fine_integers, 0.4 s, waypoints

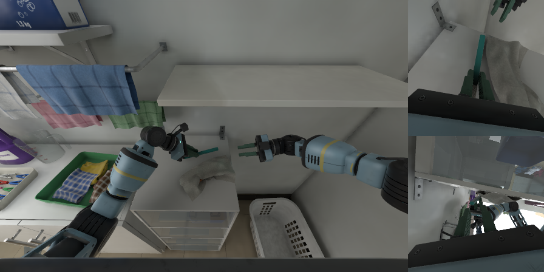R 556 -167 929, 5 97 -24, -91 -5 -40, 23. L 547 39 926, 22 -67 -71, -97 -22 -10, 13. Base. Head 0 43. Camera 152 0 1397, 73 0 -68, 0 -100 0
55629,-16662,92916,-15568,10607,7666,2297,54736,3872,92572,19860,-16541,9028,1288,0,0,0,5,7489

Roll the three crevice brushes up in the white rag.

55110,-17894,92955,-15990,8892,6999,2297,54193,7309,93409,21508,-14282,8694,0,12,-3,0,-15,7485
